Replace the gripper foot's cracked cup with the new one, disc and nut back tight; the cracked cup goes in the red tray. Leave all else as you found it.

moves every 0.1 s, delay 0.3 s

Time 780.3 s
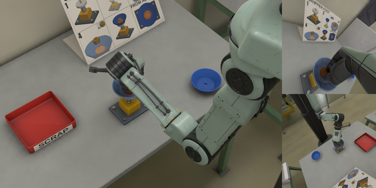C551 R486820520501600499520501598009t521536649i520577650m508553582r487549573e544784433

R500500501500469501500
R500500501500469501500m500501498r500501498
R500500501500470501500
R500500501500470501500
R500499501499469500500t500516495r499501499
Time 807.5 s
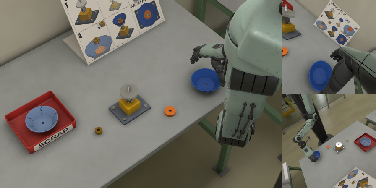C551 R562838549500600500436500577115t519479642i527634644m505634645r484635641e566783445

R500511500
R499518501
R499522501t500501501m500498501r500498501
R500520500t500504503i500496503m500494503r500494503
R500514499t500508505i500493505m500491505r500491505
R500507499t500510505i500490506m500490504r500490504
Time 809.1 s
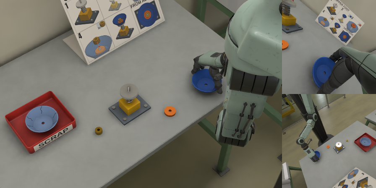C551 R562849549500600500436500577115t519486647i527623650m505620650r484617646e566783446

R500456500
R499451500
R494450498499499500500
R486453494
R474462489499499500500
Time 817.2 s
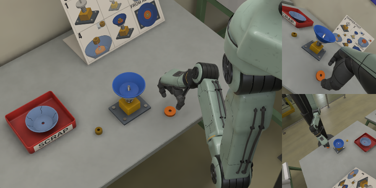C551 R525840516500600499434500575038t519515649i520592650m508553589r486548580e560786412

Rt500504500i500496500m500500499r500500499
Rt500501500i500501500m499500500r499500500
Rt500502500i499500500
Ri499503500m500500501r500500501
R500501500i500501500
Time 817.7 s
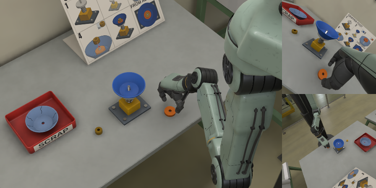C551 R525843516500600500434500575032t519519649i520589650m508552589r487548579e560786411

R499505500
R499509500
R500516500
R500521501t500502500i500499500
R500518500t500505500i500496500
R500512500
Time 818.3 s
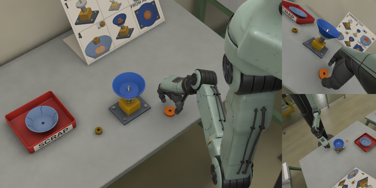C551 R524846516500600500434500575032t519520649i520591650m508552589r487548580e560786411

Rt500504500i500496500
Rt500504500i500496500
R501501499i500496500
Rt500504500i500496500
Rt500501500i500498500r500500499
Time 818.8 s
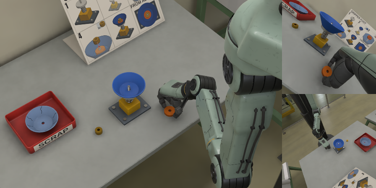C551 R524853516500600500434500575025t519525649i520587650m508552590r487548580e560786412

Rt500505499i500494499m500500498r500500498
Rt501509498i501490498m500499496r500500496
R500501500
R500499500t501510498i502489498m500500496r500500496
R500494500m500500496r500500497
R500485500i501490498m500500496r500500497
R500472500m500500496r500501497
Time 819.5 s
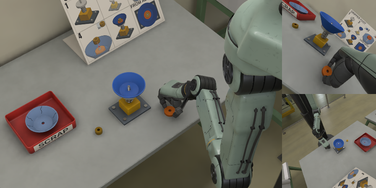C551 R525853516500600500434500575021t520528648i520585650m508551586r487548577e560786412

R500460500
R499452500m500500496r500501497
R497449501
R490449502m500501497r500501497
R480453502
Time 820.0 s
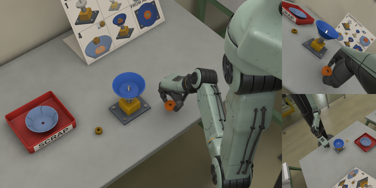C551 R525841516500600500434500575021t520528648i520585650m508552580r487549572e560786411

R466464502
R454476503t500510498m500502499r500502499
R448487504
R447496504500499500500
R451502503
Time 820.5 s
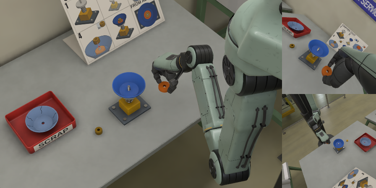C551 R516816517500600500434500575021t520528648i520585650m508553576r487550568e559787418

R458504503
R474508502
R490512501
R498508500
hold
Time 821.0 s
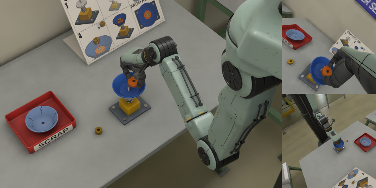C551 R489814520501600500433501574022t519528648i520585650m508554575r487552567e552786430

R501500500
hold
hold
R500501500
R501503500
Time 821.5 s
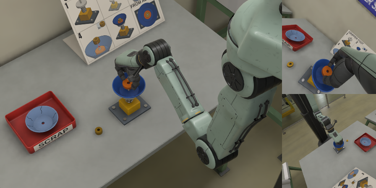C551 R486817520500600500433500574022t519528648i520585650m508554575r487552567e552786431

R501505500
R500506500
R500508499
R500510499
R500510500
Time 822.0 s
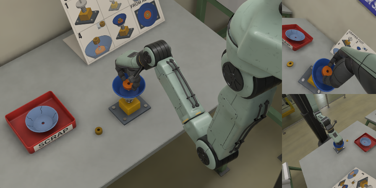C551 R486818520500600500433500574022t519528648i520585650m508554575r487552567e552786430

R500509500
R500506500
R500502500
hold
hold
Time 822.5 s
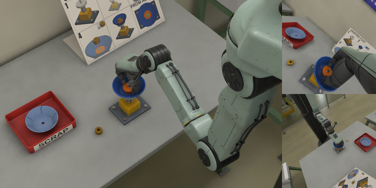C551 R486823520500600500433500574022t519528648i520585650m508554575r487552567e553786429

R500499500t501505499i501495499
Rt500501500i500499500
R500498500t500499500i500501500
R500498500
R500496500t500499500i500501500
R500492500t500499500i500501500
R499482499t500497500i500503500
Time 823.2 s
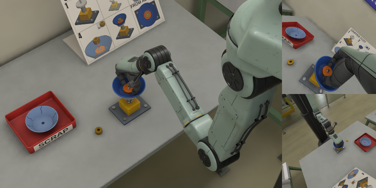C551 R486823520500600500433500574024t519527649i520586650m508554575r487552567e553786429

R496475495t501501500i500499500m500498514r500496512
R483479483t501504500i500496500
R470489470t501502500i500499500
R463496463t500501500i500499500
R463502461t500499500
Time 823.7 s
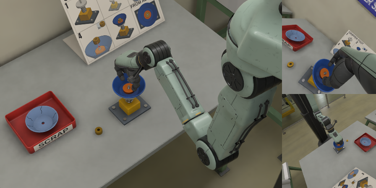C551 R486816519500600500433500574027t519525649i519588650m508553579r487551570e552786430

R465511463
R468522467
R476535475
R485545484
R493547492
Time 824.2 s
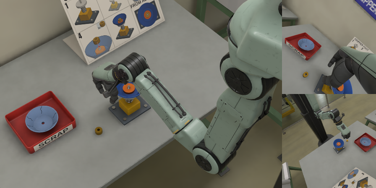C551 R466815501501600501433500575023t519527649i520586650m508552589r487548579e550786427

R498543498
R500532500
R501519501
R501509501
hold
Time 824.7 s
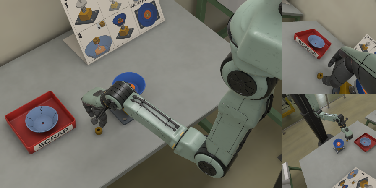C551 R458837493501600500433501574023t519527649i520586650m508552589r487548579e551786424

hold
hold
hold
R500505500
R500511500
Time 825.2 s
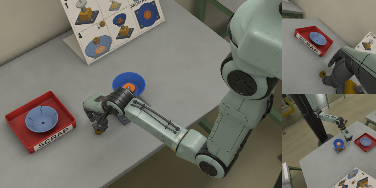C551 R458843493500600500433500574023t519527649i520586650m508552589r487548579e552786424

R501517500
R500519501t500501500i500499500
R500517500t500505500i500496500
R500512500
R500506500t500504500i500495500
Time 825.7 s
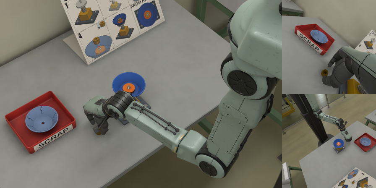C551 R458849493501600500433500574023t519527649i520586650m508552589r487548579e552786424

Rt500504500i501495500
R500500500i501495500
Rt500504500i501495500
Rt500499500i500495500
Rt500503499i500497499
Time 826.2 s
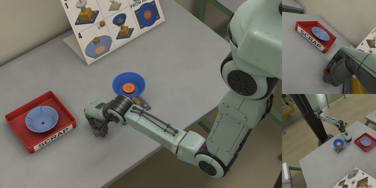C551 R458853493500600500433500574014t520533649i520579650m508552589r487548579e551786424

R501499500t501508498i501493498m500500497r500501498
R501495500t501514497i501490497m500500496r500500496
R500487500500498500500
R500475500500493500500t501513497i502488497m500500496r500500497
R500463500500488500500m500500496r500500497
R500455500499485500500t501512497m500500496r500500497
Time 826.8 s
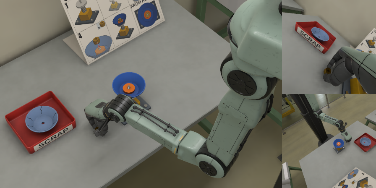C551 R458851493500600500433500574010t520535648i521577650m508553586r487549577e552786424

R500451501499484500500m500500496r500501497
R503452504500483500500m500500496r500501497
R507457508500482499500
R512465514499481499500m500501497r500501497
R517472519499482500500
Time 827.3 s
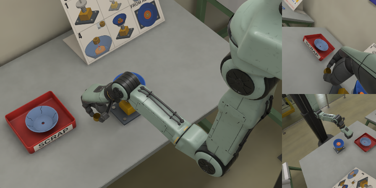C551 R459829493500600500417499555010t520535648i521577650m508553580r487549572e551786425

R523481526499482500500
R529488531499482499500m500501499r500501498
R533494535500482499500
R534499537500483499500
R532502533499485499500
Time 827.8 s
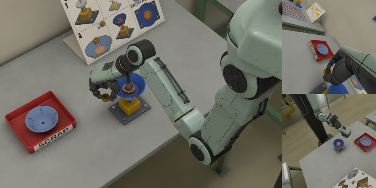C551 R468813503500600500403500523010t520535648i521577650m508554577r487550568e548785434

R526505527499487500500
R516509517500492500500
R506511507
R501506501
R500501499t501508498i501492498
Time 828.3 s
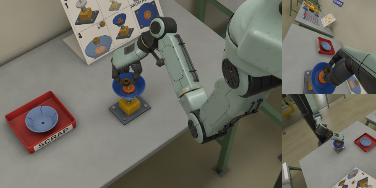C551 R485814519499600500400499495011t520535648i521577650m508555576r487551567e547781449

Rt501507498i500493498
Rt501505499i500495499m500499501r500500501
Rr500500502
R501501500m500499502
R501503500r500500502
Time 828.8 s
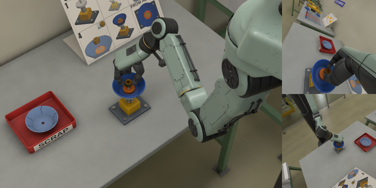C551 R486817520500600500400500494011t520535648i521577650m508555576r487551567e547781450

R501505500
R500505500
R500505500
R500505500
hold
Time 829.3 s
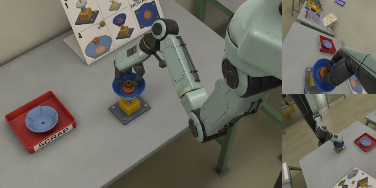C551 R487818520500600500400500494011t520535649i520577650m508553578r486551570e547781449

R500501500t500506499i501492498
Rm500500499r500500499
Rr500500498
R501500500500503499500t500509497i502490497m500501499
R501501500500517499500t500512496i502487496m500501499
R500501500500532500500t500514496i502484495
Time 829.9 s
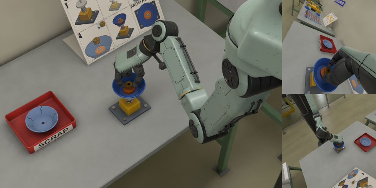C551 R486820520500600500400500494011t520535649i521577650m508553578r486551570e547781449

R501500500501537500500i502485496
R501500500501536500500
R501500501500535500500
R501500501500533500500t502513497
R501500501501532500500
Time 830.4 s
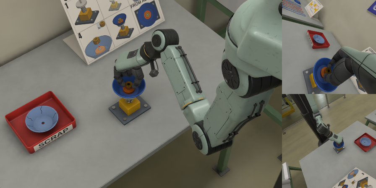C551 R486820520501600500406501533010t519536648i521577650m509554576r487551568e550784439

R501501500501531500500
R501501500501531500500
R501501500501531500500
R501501500500531499500
R501501500500532499500
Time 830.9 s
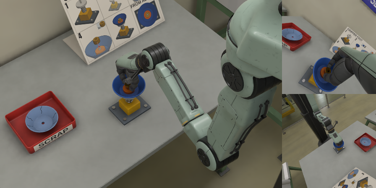C551 R486820520500600499443500582010t520536648i521577650m509554576r487551568e553786429

R501501500500533499500
R501501500500534500500
R501501500500536500500
R501501500499539499500
R501501500499542499500t500513497i501487496
